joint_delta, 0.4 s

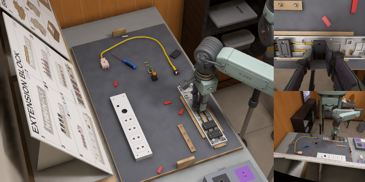R joints -86 96 77 134 76 95 -53, 544 107 64, -1 0 -100, 7 -100 0, 25. Torso joints 607. Base. Camera 972 861 1124, -17 -63 -76, -96 28 -2

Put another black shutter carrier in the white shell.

R500493512503513496499494 T499
